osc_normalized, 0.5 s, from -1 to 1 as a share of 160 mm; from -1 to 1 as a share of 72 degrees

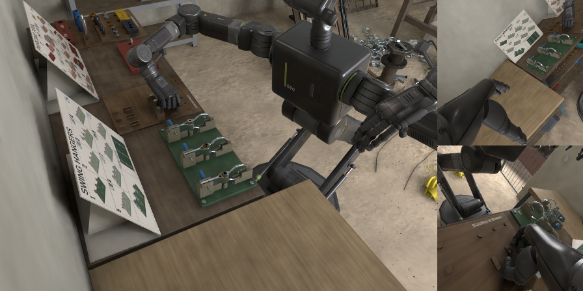R 422 -355 3, -1 0 -100, -24 97 0, 14, tips 18 26 107, 17 68 108, 7 43 74, -10 40 66, -21 39 59. L 326 366 311, 0 0 -100, -87 49 0, 96, tips 15 12 123, 21 -106 124, 4 -106 125, -13 -107 122, -28 -104 102. Base. Camera 999 546 861, -48 -52 -71, -75 67 2

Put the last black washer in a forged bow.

[0.000, 0.000, 0.000, 0.000, 0.000, 0.000, 0.92, 0.000, 0.023, 0.000, 0.007, -0.043, 0.001, 0.000, 0.000, 0.000, 0.000, 0.000, 0.000, 0.000, 0.000, 0.000, 0.000, 0.000, 0.000, 0.000, 0.000, 0.000, -1.00, 0.000, 0.000, 0.000, 0.000, 0.000, 0.000, 0.000, 0.000, 0.000, 0.000, 0.000, 0.000, 0.000, 0.000, 0.000, 0.000, 0.000, 0.000]
